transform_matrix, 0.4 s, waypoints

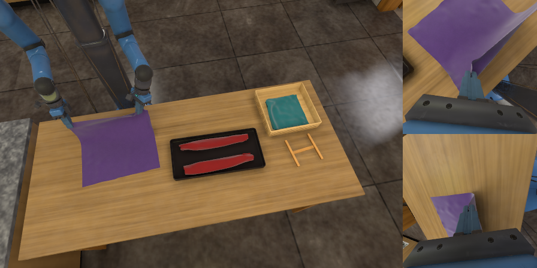R 325 -160 131, 36 0 -93, -93 -1 -36, 2. L 316 183 131, 24 -36 -90, -80 -60 3, 2. Base. Camera 991 387 1121, -44 7 -90, 20 98 -2
right matrix: 0.013 -0.933 0.361 0.325 -1.000 -0.012 0.005 -0.160 0.000 -0.361 -0.933 0.131; gripper: 0.002
left matrix: 0.552 -0.797 0.244 0.316 -0.711 -0.603 -0.362 0.183 0.436 0.026 -0.900 0.131; gripper: 0.002
base: 0.000 0.000 0.000

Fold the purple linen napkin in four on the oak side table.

right matrix: 0.054 -0.948 0.313 0.367 -0.999 -0.052 0.015 -0.157 0.002 -0.314 -0.950 0.140; gripper: 0.000
left matrix: 0.718 -0.647 0.256 0.350 -0.545 -0.752 -0.371 0.189 0.433 0.127 -0.892 0.139
